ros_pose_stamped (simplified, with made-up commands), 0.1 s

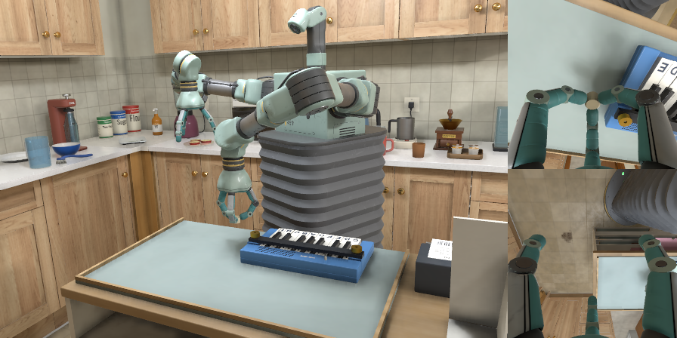R 374 -255 276, 0 0 -100, 0 100 0, 142, tips 0 -82 147, 71 41 147, -71 41 147. L 440 127 82, 1 0 -100, -97 24 -1, 19, tips 0 18 132, 15 -9 132, -15 -9 132. Base. Camera 1024 1130 505, -53 -82 -23, -83 55 -4
right_pose: {position: {x: 0.3744, y: -0.2547, z: 0.2764}, orientation: {x: 0.000, y: -1.000, z: -0.002, w: 0.001}}
right_gripper: {position: 0.1421}
right_thumb: {thumb_x: 0.0000, thumb_y: -0.0818, thumb_z: 0.1467}
right_index: {index_x: 0.0707, index_y: 0.0408, index_z: 0.1467}
right_middle: {middle_x: -0.0707, middle_y: 0.0408, middle_z: 0.1467}
left_pose: {position: {x: 0.4403, y: 0.1270, z: 0.0824}, orientation: {x: -0.617, y: 0.787, z: -0.002, w: 0.002}}
left_gripper: {position: 0.0190}
left_thumb: {thumb_x: 0.0000, thumb_y: 0.0178, thumb_z: 0.1317}
left_index: {index_x: 0.0150, index_y: -0.0086, index_z: 0.1320}
left_middle: {middle_x: -0.0151, middle_y: -0.0086, middle_z: 0.1319}
base: {forward: 0.0000, left: 0.0000, turn_left: 0.000}

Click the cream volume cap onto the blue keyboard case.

right_pose: {position: {x: 0.3743, y: -0.2534, z: 0.2767}, orientation: {x: 0.000, y: -1.000, z: -0.001, w: 0.001}}
left_pose: {position: {x: 0.4217, y: 0.2007, z: 0.0933}, orientation: {x: -0.789, y: 0.615, z: -0.001, w: -0.002}}
left_gripper: {position: 0.0152}
left_thumb: {thumb_x: 0.0000, thumb_y: 0.0169, thumb_z: 0.1311}
left_index: {index_x: 0.0128, index_y: -0.0077, index_z: 0.1310}
left_middle: {middle_x: -0.0127, middle_y: -0.0080, middle_z: 0.1311}
